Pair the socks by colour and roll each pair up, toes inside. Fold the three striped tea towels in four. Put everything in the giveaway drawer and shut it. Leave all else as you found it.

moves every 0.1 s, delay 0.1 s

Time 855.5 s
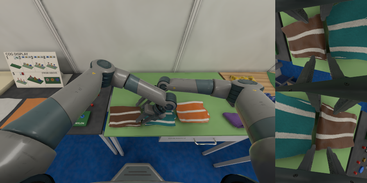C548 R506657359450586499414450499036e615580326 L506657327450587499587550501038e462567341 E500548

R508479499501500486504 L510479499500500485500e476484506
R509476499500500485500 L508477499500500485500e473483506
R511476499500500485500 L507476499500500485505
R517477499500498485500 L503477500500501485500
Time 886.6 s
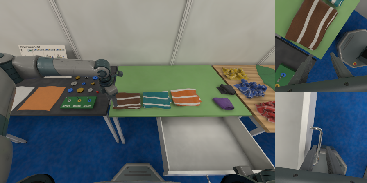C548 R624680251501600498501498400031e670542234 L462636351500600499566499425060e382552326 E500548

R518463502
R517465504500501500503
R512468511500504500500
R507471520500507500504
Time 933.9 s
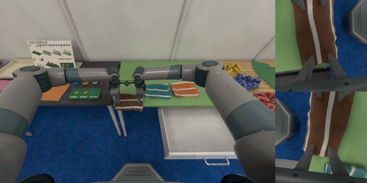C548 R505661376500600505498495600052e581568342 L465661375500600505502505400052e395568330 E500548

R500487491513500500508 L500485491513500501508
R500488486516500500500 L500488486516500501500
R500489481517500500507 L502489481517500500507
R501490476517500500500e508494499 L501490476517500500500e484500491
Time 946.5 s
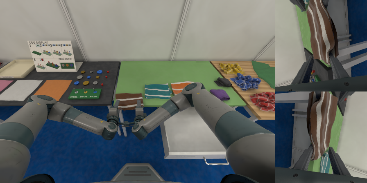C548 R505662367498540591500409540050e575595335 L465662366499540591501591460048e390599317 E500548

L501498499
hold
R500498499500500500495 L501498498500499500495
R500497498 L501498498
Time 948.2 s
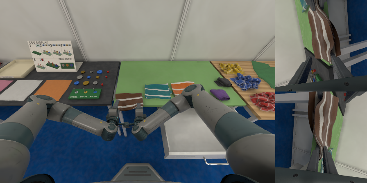C548 R505663365499540592499408540006e575598333 L465660364498541591500591459070e390599317 E500548

R501504497500500500495e505509494 L501505496500500500510
R500504497e504509495 L501509497
R500504497 L501511498501500500503
L500513499
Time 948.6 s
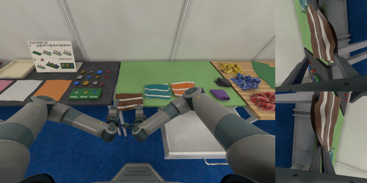C548 R505665365499540592499408540004e576601332 L465662363498541591500591459083e391600316 E500548

L500514500
L501514500
L501514501500500500505
L501514502e505504500
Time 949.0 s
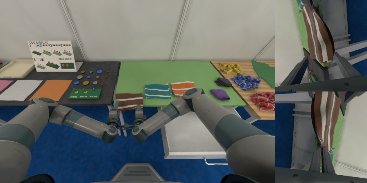C548 R505665365499539592499408539004e576602332 L465666363498540592501592460083e391602315 E500548

L501514503
L501510502
L500506501
hold
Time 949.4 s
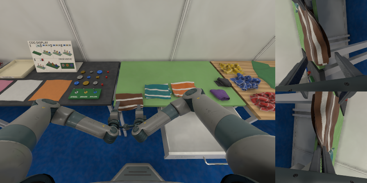C548 R505665365499539592499408539004e576602332 L465671364498540592501592460088e393604315 E500548

hold
hold
L501500506
L501500513
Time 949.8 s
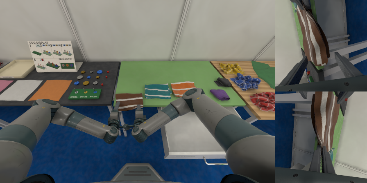C548 R505665365499539592499408539004e576602332 L465671365498540592501592460088e393604315 E500548

L500500518499500500500
L500500517
L500499513
L500498509500500501496
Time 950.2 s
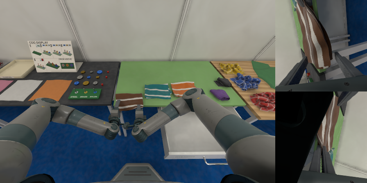C548 R505665365499539592499408539004e576602332 L465672370498541591501591459088e393603316 E500548

L500496505
L500494502500500500496
L501492500e499493504
L500490498500500500495
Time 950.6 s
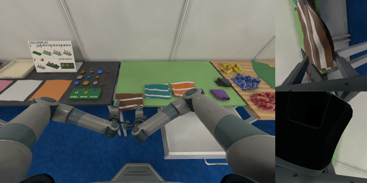C548 R505665365499539592499408539004e576602332 L465670371498541591500591459080e392601317 E500548

L500489496
L501489493500500500495
L501490491
L501490489500500500495
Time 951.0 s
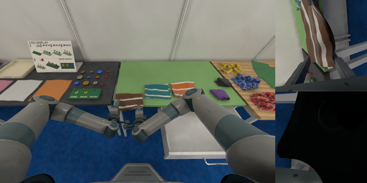C548 R505665365499539592499408539004e576602332 L465667370498541591500591459070e392600317 E500548

L501490489
L501489490500500500495
L500489491
L500489492500500500495
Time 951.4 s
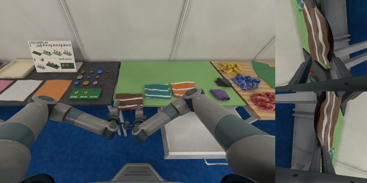C548 R505665365499539592499408539004e576602332 L465664367498541591500591459060e391600317 E500548

L500490491
L501491491501500500495
L500493491
L501495491e501499502
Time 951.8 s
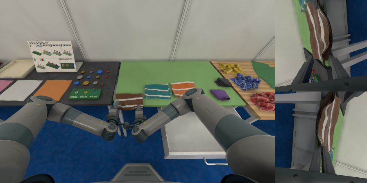C548 R505665365499539592499408539004e576602332 L465662364498541591500591459050e390600316 E500548

Le501499502
L501497496
hold
hold
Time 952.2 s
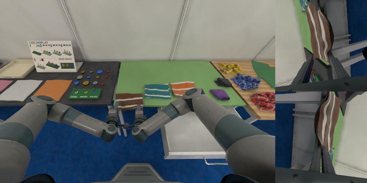C548 R505665365499539592499408539004e576602332 L465661363498541591500591459050e390599317 E500548

hold
R501500498 L501501503500500500497
R500499497498499500500 L501503506
L500504508500500500496
R501499498 L500504507500500500493
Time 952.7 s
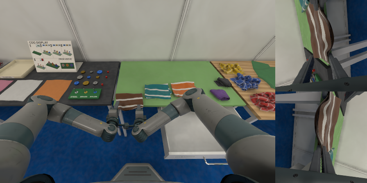C548 R505665364498540592499408540004e576601332 L465661364498541591500591459043e391599317 E500548

R501499498 L500503505
hold
R500500498499500500500
hold
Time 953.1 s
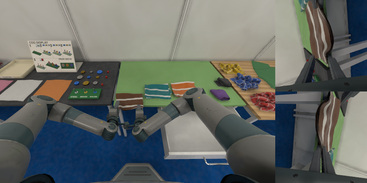C548 R505665364498541591499409541004e577601332 L465662366499541591500591459040e391599317 E500548

L500499500500500500495
hold
L501499499500500500495
L501498498
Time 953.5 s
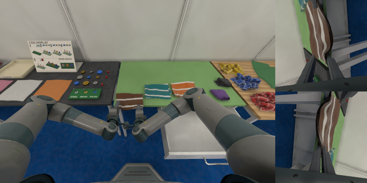C548 R505665364498541591499409541004e577601332 L465663366499541591501591459030e390599317 E500548

L501497497
hold
hold
hold
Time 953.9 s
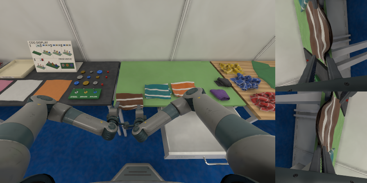C548 R505665364498541591499409541004e577601332 L465662365499541591501591459030e390599317 E500548

hold
L501500498500499500493
L501501497500499500487
L501503497
L501503497501500500493
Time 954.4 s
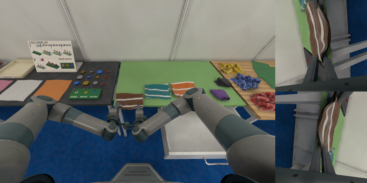C548 R505665364498541591499409541004e577601332 L465662365498541591501591459017e391600317 E500548

L501503497
L500503496501500500490
L500503496
L500503496
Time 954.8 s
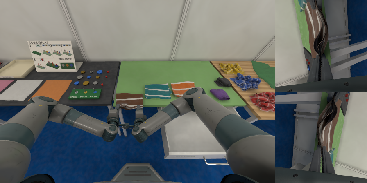C548 R505665364498541591499409541004e577601332 L465664364498540591501591460004e391601316 E500548

L501502497
hold
hold
hold
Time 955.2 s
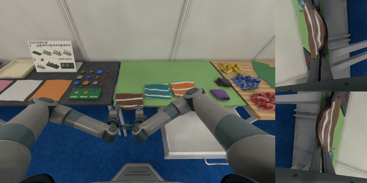C548 R505665364498541591499409541004e577601332 L465664363498540592501592460004e391602316 E500548

hold
R501491500496500500500 L500492500496500500500
R501483500492500500500 L499484500492500500500e493479508
R501476501489500500500 L499477501488501500500
R501474501487500500500 L500475501487501500500
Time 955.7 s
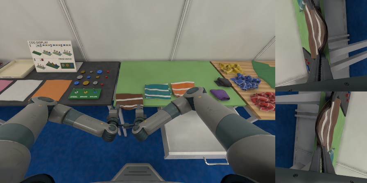C548 R505662364498546589499411546004e579597333 L465662364498545589501589455004e390597317 E500548

R502473503485500500500 L500474501485501500500
R503472503483500500500e517465511 L502472502483500500500
R504471504481500500500e519461511 L502471503481500500500
R505470504480500500500e519459510 L503470504480500500500
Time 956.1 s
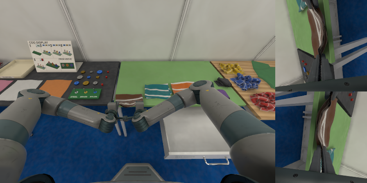C548 R506654365499560580499420560004e584587337 L465654364499559581501581441004e386586320 E500548

R506470504480500500500e520459508 L504470504479500500500
R506470504480500500500 L505470503479500500500
R507471502480500500500 L506472502479500500500
R507473500479500500500 L506473499479500500500
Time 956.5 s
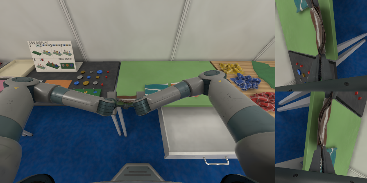C548 R507645367499576565498435576004e590574339 L466645366499576566501566425004e385572324 E500548

R509475497480500500500 L507475497480500500500
R510476495482500500500 L509476494482500500500
R512478492483500500500 L511478492483500500500
R514479490484500500500 L513479490484500500500
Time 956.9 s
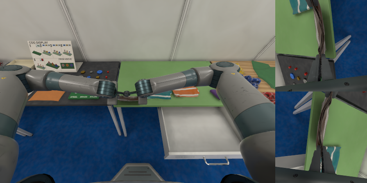C548 R509638366499587550498450587004e594567339 L468638366499587550502550413004e386564326 E500548

R515480488484500500500 L515481489484500500500
R516481486484500500500 L518482487484500500500e516481511
R518482485484500500500 L519483485484500500500e520481512
R518484484485500500500 L520484484485500500500e518486511
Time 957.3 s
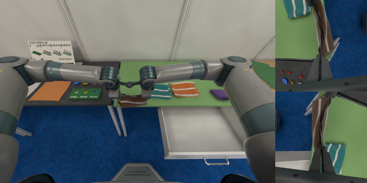C548 R514631363499595532498468595004e600560338 L473632362500595532502532405004e391555330 E500548

R514489487489500500500 L515489487489500500500e514493508
L509493491e509496505
Re502497499
Le502499501
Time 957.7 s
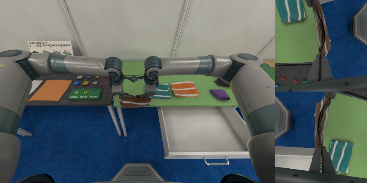C548 R518627359499598521498479598004e603558337 L477627359500598521502521402004e394552332 E500548

hold
hold
hold
hold
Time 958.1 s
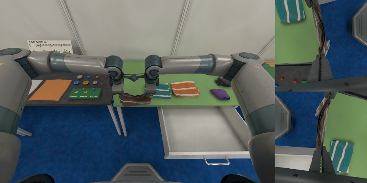C548 R518627359499598520498480598004e603557337 L478627358500598521502521402004e394551332 E500548

hold
R500500499 L499500499
hold
hold
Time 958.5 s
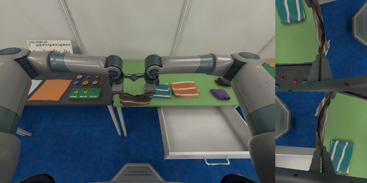C548 R518627359499598520498480598004e603557337 L477627358500598521502521402004e394551332 E500548

hold
hold
hold
B500499500
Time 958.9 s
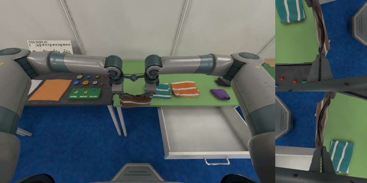C548 R518627359499598520498480598004e603557337 L477627358500598521502521402004e394552332 E500548

B500494500
L500499499 B500484500
B500473500
B500462500
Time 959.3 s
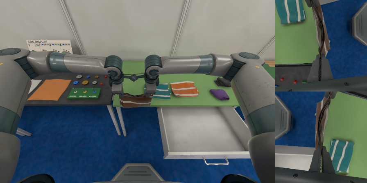C548 R519627359500598520498480598004e607557337 L478627358500598521502521402004e398552332 E500548

B500453500
B500445500
B500440500
B500436500
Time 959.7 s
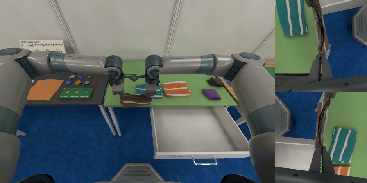C548 R519627359499598520498480598004e607557337 L478627359500598521502521402004e398551332 E500548

B500433500
B500432500
B500434500
B500437500
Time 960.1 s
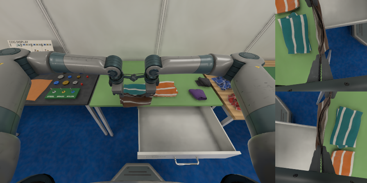C548 R518627359499598520498480598004e607557337 L477627358500598521502521402004e397552332 E500548

B500441500
B500447500
B500456499
B500465499
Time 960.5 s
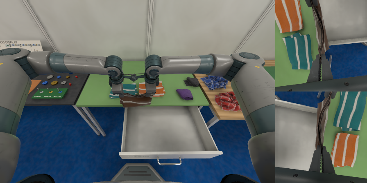C548 R518627359499598520498480598004e604557337 L477627358499598521502521402004e395552332 E500548

B500475500
B500485501
hold
hold
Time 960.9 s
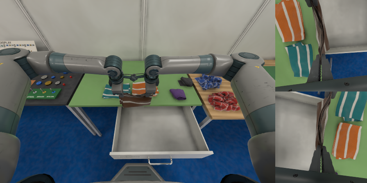C548 R518627359499598520498480598004e602557337 L476627358499598521502521402004e393552332 E500548

hold
hold
hold
R504511497 L504511497
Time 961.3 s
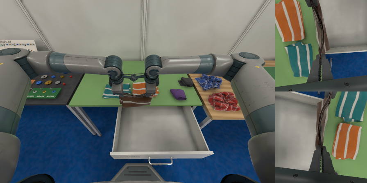C548 R519627359499598520498480598004e604557337 L477627359500598521502521402004e394552332 E500548

R505523495499500500500 L505522496499500500500
R506533494498500500500 L506533495498500500500
R507536495 L506536496498500500500
R506538496498500500500 L506538496498500500500
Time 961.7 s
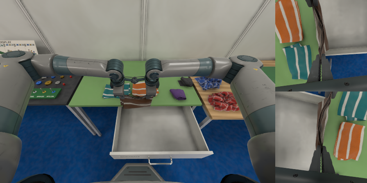C548 R520634358499598519498481598004e605563336 L478634358500598519502519402004e396557333 E500548

R505539497 L505538497
R503541498 L503540498
R501542499501500500500 L501542499501501500500
R500544500503500500500 L500544500502501500500e505526498
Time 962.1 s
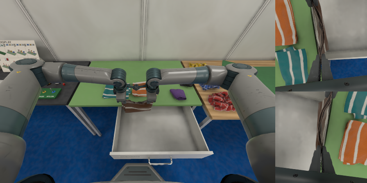C548 R521647358499598518498482598004e605571334 L480647357499598518502518402004e398566333 E500548

R500546501 L500545501503500500500
R500545502503500500500e495526495 L500546501503500500500
R500543502503500500500e495524495 L500544502504500500500
R500539502504500500500e495522495 L500539502
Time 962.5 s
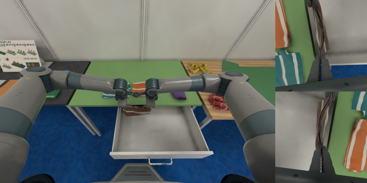C548 R521660358500598520498480598004e604578333 L480660358499598520502520402004e399572332 E500548

R500534500504500500500 L500534501504500500500
R500527498 L500527498
R500521493503500500500 L500521493503500500500
R500516488 L500516488
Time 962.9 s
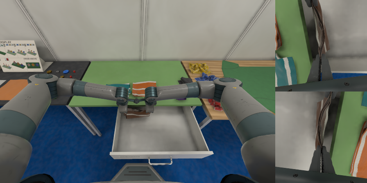C548 R521673359500597524498476597004e603586331 L480673358499597524501524403004e400581330 E500548

R501514482502500500500 L501513482502500500500
R501513478502500500500 L500513478502500500500
R501514477502500500500 L500514476502500500500
R500517476502500500500 L500516477503500500500
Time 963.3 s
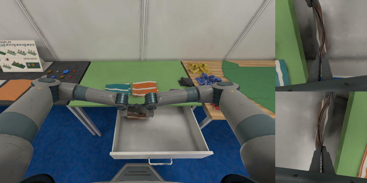C548 R521677354500596527498473596004e603590329 L480678353499596527501527404004e400586329 E500548

R500519477503500500500 L501519477503500500500
R500523477503500500500 L501523477503500500500
R500525476503500500500 L501526476503500500500
R500527476503500500500 L500526476503500500500e503522491
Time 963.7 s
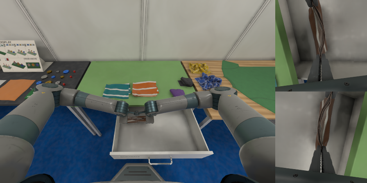C548 R521684347500596529498471596004e603597326 L480684346499596530502530404004e401593326 E500548

R500526477503500500500 L500526476503500500500e504522491
R500526477503500500500 L500525476503500500500e504522490
R500525476503500500500 L501525477503500500500e504523489
R500523477504500501500 L501524477503500500500e503523488
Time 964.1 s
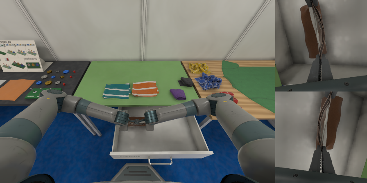C548 R522693340500595532498468595004e602604322 L480693339499595533501533405004e402600323 E500548

R500522477 L500522478503500500500e503522488
R501520479503500500500 L500520478503500500500e503521489
R500518481503500500500 L500518480503500500500e503519490
R500516482503500500500 L500515483503500500500e503516491
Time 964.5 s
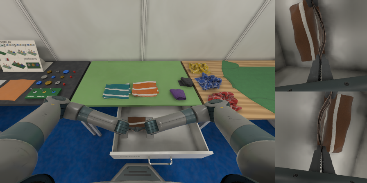C548 R522699334499594535499465594004e602609319 L480699333499594535501535406004e403605320 E500548

R500512485 L500513485e503513492
R500510487502500500500 L500510488502500500500e502510493
R500508490 L500509489e502509494
R500506492501500500500 L500506493501500500500e501506496
